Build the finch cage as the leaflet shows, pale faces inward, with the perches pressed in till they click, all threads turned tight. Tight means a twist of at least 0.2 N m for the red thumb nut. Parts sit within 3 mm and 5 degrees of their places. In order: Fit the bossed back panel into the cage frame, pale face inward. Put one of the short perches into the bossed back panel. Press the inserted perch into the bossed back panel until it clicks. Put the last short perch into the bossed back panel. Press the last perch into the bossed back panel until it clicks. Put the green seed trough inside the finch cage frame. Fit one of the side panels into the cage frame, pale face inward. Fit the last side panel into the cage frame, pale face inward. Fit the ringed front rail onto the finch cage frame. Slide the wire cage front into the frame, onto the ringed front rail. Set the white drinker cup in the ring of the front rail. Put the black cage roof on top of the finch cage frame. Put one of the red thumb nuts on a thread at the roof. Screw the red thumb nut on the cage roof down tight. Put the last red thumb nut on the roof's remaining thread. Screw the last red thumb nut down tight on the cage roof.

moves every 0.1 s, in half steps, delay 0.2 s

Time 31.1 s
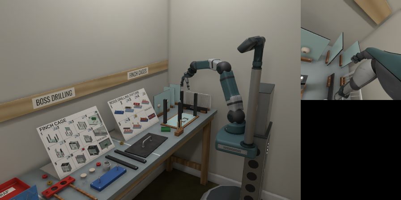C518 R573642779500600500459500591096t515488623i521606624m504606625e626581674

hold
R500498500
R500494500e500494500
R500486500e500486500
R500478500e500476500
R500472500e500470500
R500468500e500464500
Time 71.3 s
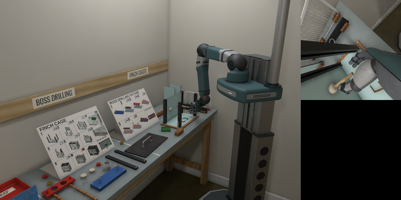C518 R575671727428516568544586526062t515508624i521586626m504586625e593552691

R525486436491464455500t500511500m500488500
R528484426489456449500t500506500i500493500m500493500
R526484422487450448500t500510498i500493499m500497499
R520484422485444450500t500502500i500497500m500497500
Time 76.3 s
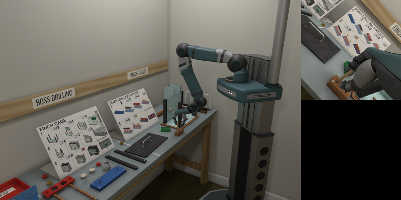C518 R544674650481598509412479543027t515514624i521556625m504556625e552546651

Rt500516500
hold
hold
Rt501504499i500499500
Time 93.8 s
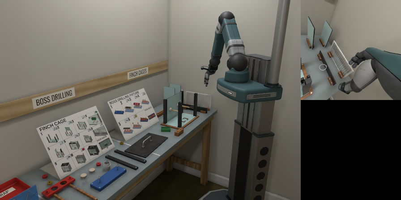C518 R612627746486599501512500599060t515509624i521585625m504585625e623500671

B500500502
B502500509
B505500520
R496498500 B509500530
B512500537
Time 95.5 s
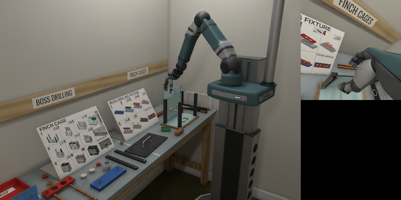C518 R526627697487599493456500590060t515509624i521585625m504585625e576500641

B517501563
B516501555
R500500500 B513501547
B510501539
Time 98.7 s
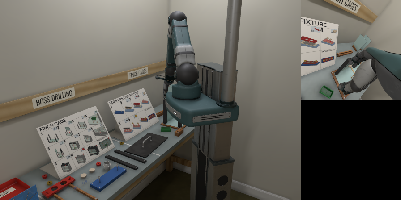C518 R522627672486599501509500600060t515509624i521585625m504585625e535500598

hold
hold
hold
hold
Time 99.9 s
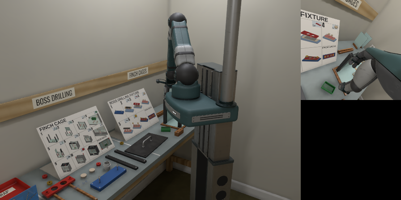C518 R524634667486599501509500600060t515509624i521585625m504585625e535502600

R502596466
R500600488500498500500
R497598510
R494596530
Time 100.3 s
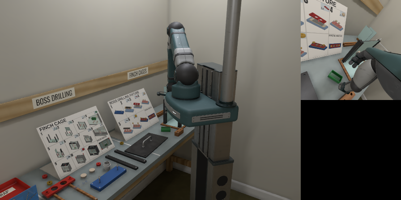C518 R524654658487599501508500600060t515509624i521585625m504585625e534514610

R493588541500498500500
R493574541
R494558533
R497532520
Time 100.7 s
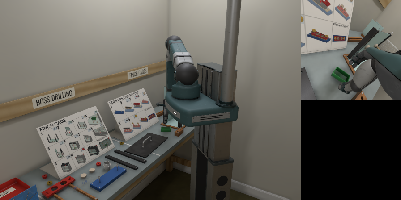C518 R523674665487599500507501600060t515509624i521585625m504585625e533533620

hold
hold
hold
hold
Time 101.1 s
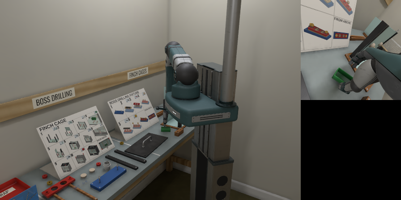C518 R522680668487599501507500600060t515509624i521585625m504585625e532541623

hold
hold
R498498500
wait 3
R497520506
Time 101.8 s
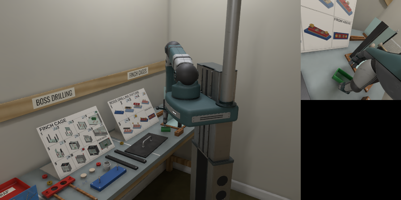C518 R522679668487599501507500600060t515509624i521585625m504585625e532541623

R495540509
R495546509
R497542506
R500536500
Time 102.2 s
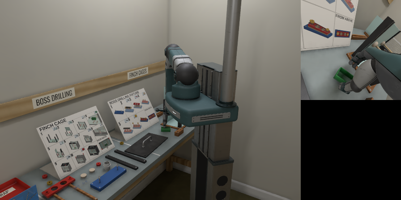C518 R521685669487599500507500600060t515509624i521585625m504585625e532545623

R502528498
R502516500
hold
R500500500
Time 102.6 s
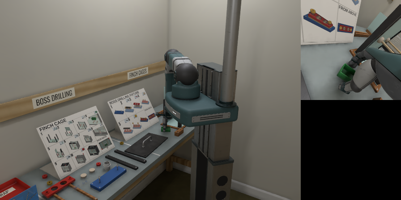C518 R521692670487599500507500600060t515509624i521585625m504585625e531553625

hold
Rt500506500i500494500m500494500
Rt500512500i500488500m500488500
Rt500512500i500488500m500488500
Rt500511500i500488500m500488500
Rt500509500i500490500m500495500
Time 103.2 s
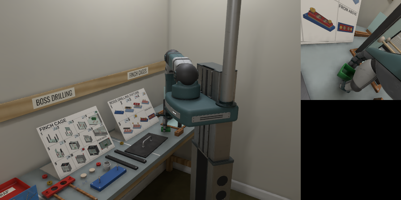C518 R521692670487599501507500600050t516514624i521579625m504579625e532554625

Rt500507500i500495500m500495500
Rt500499500i500499500m500499500
Rt500503499i500497499m500498499
Rt500508498i500494498m500497499
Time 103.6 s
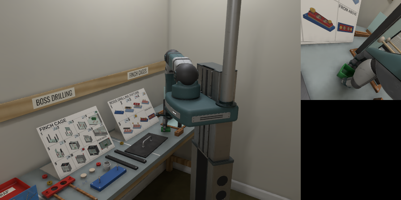C518 R521692670487599501507500600032t515522625i521569626m504569626e532553625

Rt501510498m500497499
Rt501511498i499493499m500495499
hold
hold
Ri500493498m500496499
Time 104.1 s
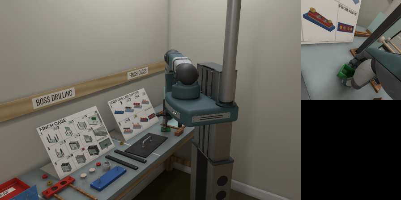C518 R521692670487599501507500600030t515523624i521568625m504568625e532554625

hold
R500496500
R500472500
R497448496500498500500
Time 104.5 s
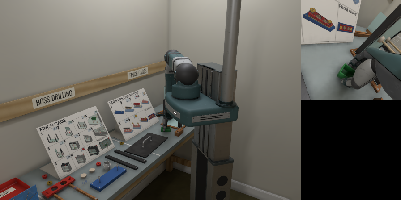C518 R521692670487599501507500600030t515523624i521567625m504568625e532554625

R481442473500492498500
R464450449501484496500
R447466427501476494500
R436482413501472492500
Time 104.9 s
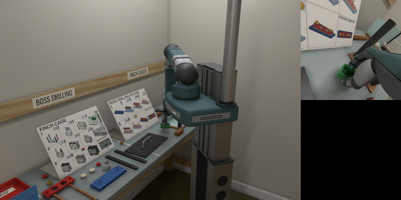C518 R519682666488599501503500600030t515523624i521567625m504568625e531545623

R431488407501470494500
R429488406501470496500
R429490406501470496500
R429490406501470496500
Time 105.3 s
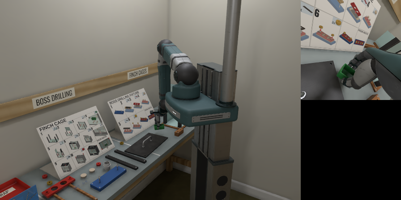C518 R506678648493600500482499598030t515523624i521567625m504568625e521538620

R430488404498470498500
R430488404498470498500
R430492404500468500500
R430494404500468500500
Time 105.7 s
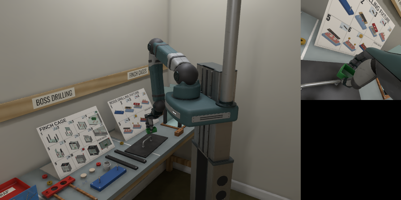C518 R493675628496600499461499592030t515523624i521567625m504568625e507536614

R430496404498468502500
R431496407498468502500
R440498416498472502500
R452500435498478502500
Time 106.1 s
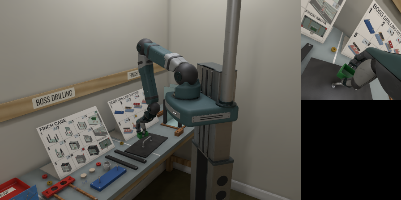C518 R479674609496600498441500581030t516523624i521567625m504568625e491535604

R473500462
R490500485
hold
R498500500500500500500
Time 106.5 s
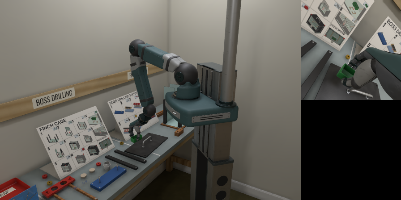C518 R471674598496600496431500572030t516523624i521567625m504568625e481536595

B499500501
R500500500 B494500507
B485500518
B474499531
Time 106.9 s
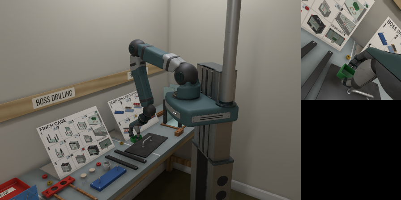C518 R471674597496600496431500572030t516523624i521567625m504568625e481536595

R504498499 B464499543
B455498553
R500500500 B447497562
R500500500 B441497570
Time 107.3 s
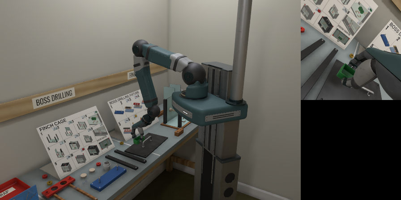C518 R477674592496600496424500564030t516523624i521567625m504568625e486536591

B438496574
R500500500500498500500 B437496578
B438496576
R498500499500500500500 B440496573
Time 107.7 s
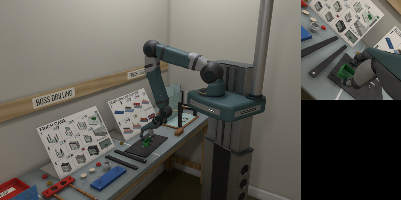C518 R492674583497600495411500547030t516523624i521567625m504568625e500536584

B444496568
B451497560
B459498549
B468498538
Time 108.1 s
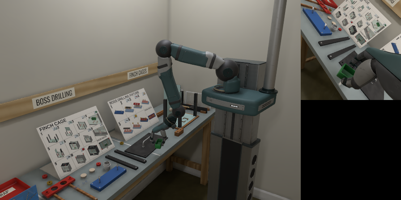C518 R509674577498600495404500526030t516523624i521567625m504568625e517536580

R497502500 B478499526
B489499512
B494499502
R499500499 B491499496
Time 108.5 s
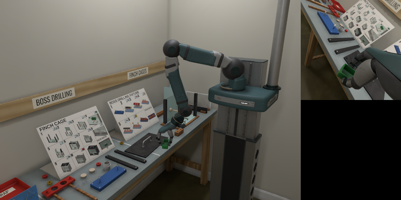C518 R518674577499600495401500517030t516523624i521567625m504568625e526536580

B481499490
B470500482
B460500473
R500500503 B453501468
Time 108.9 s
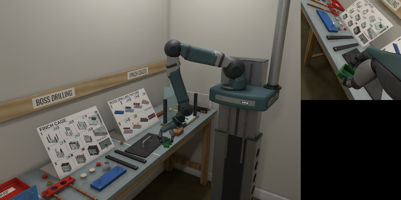C518 R521674582499600495402500518030t516523624i521567625m504568625e530536584

B446502463
B440502459
B435503459
R502498501 B432503457
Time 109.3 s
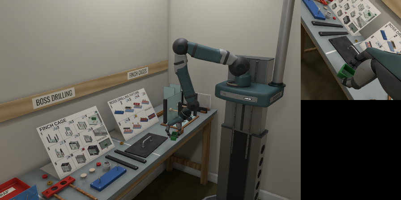C518 R534674607499600495404500527030t516523624i521567625m504568625e542536606

B430503456
B429503457
B430504457
B432503459
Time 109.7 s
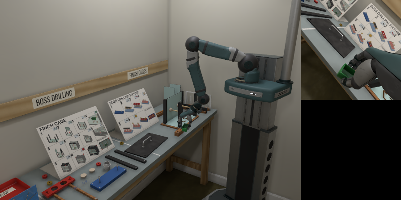C518 R557674638498600495407500538030t516523624i521567625m504568625e564536636

B436503463
B441503467
B447503469
B455502476
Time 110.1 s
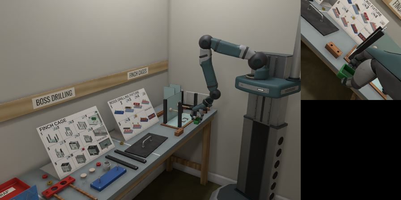C518 R583674666497600496413500549030t516523624i521567625m504568625e590536663

B463502481
B472501486
R499500497 B481501491
hold
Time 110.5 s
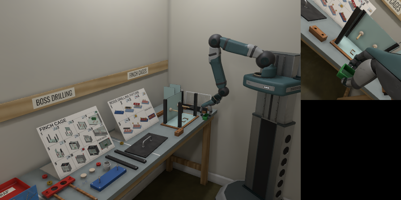C518 R601674682497600496417500555030t516523624i521567625m504568625e610536680

hold
hold
hold
R501500503
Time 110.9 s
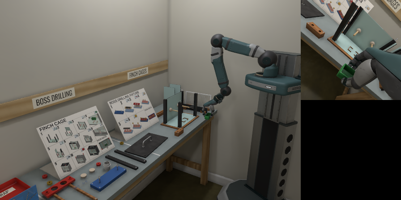C518 R604674684497600496417500556030t516523624i521567625m504568625e614536683

hold
hold
R476506515
R453512532500502500500
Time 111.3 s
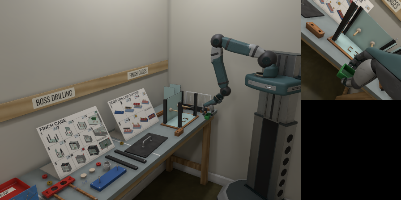C518 R604674684497600496417500556030t516523624i521567625m504568625e614536684

R433516544
R425518550500502500500
R422520553500502500500
R424518552
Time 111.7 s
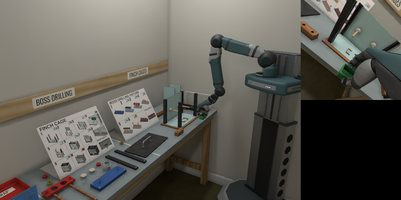C518 R593677691497600495417500557029t516523624i521567625m504568625e614536684

R438514544
R452512534499502502500
R473506518
hold
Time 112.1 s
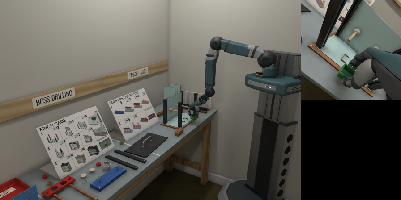C518 R579681701497600495418501557029t516523624i521567625m504568625e614540685

hold
hold
R480504514504500506500
R459508526507498511500
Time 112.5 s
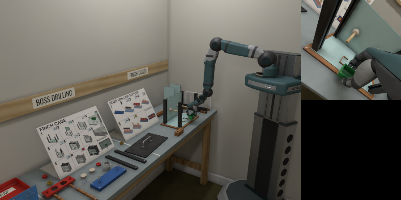C518 R577681702497600495419500558029t516523624i521567625m504568625e614541686

R450508529509498512500
R450508529508500513500
R460516524507500511500
R472524518506500508500
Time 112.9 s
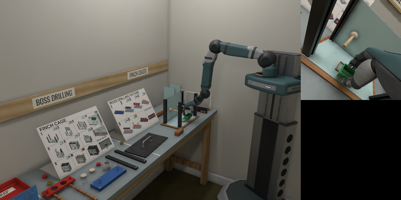C518 R568683708490599500418492557029t516523624i521567625m504568625e613545686

R484522509
R494514504
R503508499
R503504497500500500500t500511498i500494499
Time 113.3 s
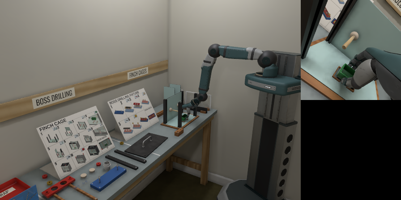C518 R562687711485599503419486557029t516523624i521567625m504568625e612552687

R501504498494500492500
R495502502490500481500
R493500502490500481500
R492500497491500488500
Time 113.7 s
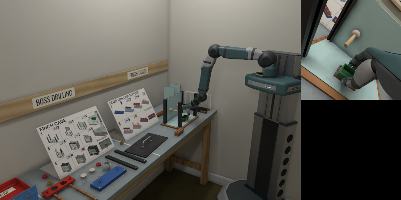C518 R563688711489599500419491557029t515523624i521568626m504568626e612553687

R494502494
R494502494
R497502497
R499504497
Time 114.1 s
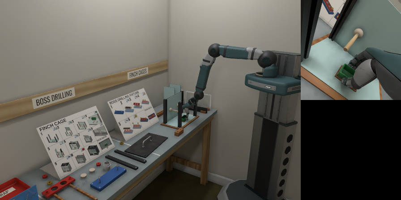C518 R562688710496600495418500557030t515523624i521568626m504568626e611552686

R502506501
R503506503
hold
hold
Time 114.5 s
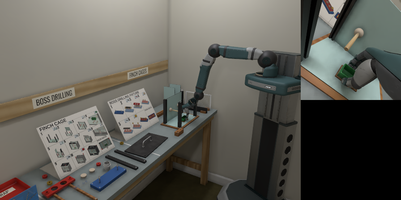C518 R562689710496600495418500558030t515523624i521568626m504568626e611552686

Rt501508499i499495499m500497499
Rt500503500i500498500m500499500
Rt500499500i500501500m500501500
Rt500497500i500503500m500503500
Rt500495500i500505500m500505500
Rt500491500i500511500m500510500
Rt500495500i500508500m500507500
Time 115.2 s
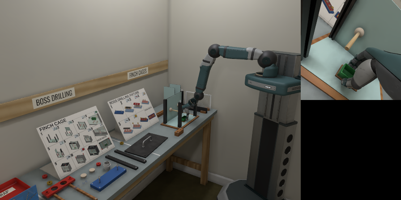C518 R562689710496600495418500557036t515520625i521571626m504571626e611553686

Rm500504499
hold
hold
Ri500499500
hold
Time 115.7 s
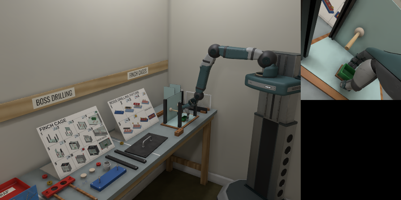C518 R562689710496600495418500557048t515515625i521578626m504578625e611553686

hold
R501478498t501506500i500494500m500495501
R506456496m500495501
R525452483i500495500m500495500
R545462469t500504499i500496499m500498499
R561472458498500499500t500510498i500492498m500496498
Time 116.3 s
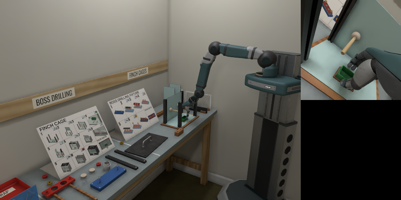C518 R563683710496600496418499557039t515520625i521573626m504574626e612548686

R565472461498502499500t500503499i500498499m500498499
R542452494495512502500t500498501i500502501m500500501
R514428532494520506500i500504501m500501501
R493416557491524507500
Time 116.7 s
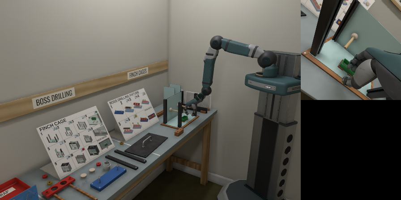C518 R575676702496600495419500559028t515526623i521568625m504571624e614538684

R483416566491524507500
R480416569491524507500
R480416569491524507500
R480416569493524508500
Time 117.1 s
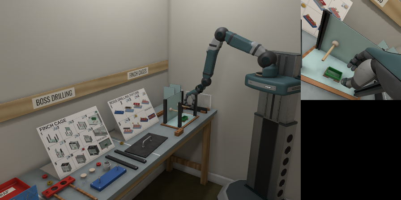C518 R573659714489599490431499572035t515522625i521571625m504572625e621525686

R482420570492524510500
R480426576492528512500
R477436583490530511500
R476452593489532513500
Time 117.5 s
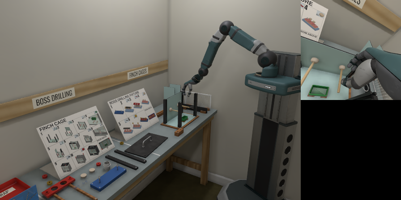C518 R568642728480597487445500583035t515522625i521571625m504572625e629514687

R474468599488534515500
R472488603488536517500
R472502605487536519500
R474514603487536519500
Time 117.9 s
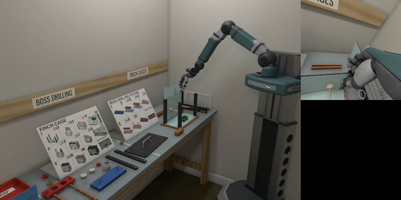C518 R562632747467593485466503594035t515522625i521571625m504572625e633514691

R476518600487534519500
R480516582490528516500
R486512563493522513500
R494508536497512508500
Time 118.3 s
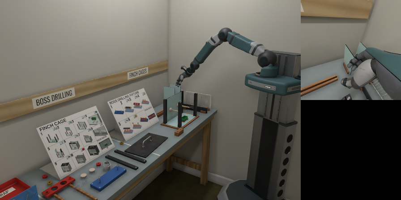C518 R555635768451586486490511599035t515522625i521571625m504572625e631526699

hold
hold
hold
B503500498
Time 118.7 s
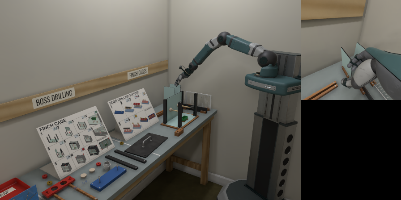C518 R554636775446584487497513599035t515522625i521571625m504572625e631533703

B511500490
B523499476
R496500499 B535498458
R497502501 B546497444
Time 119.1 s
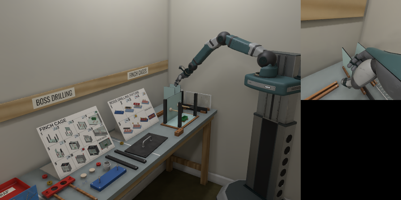C518 R552636774446583488497513599035t515522625i521571625m504572625e629533702

R499502502 B555496437
B561495431
R498500500 B565494429
B566494430
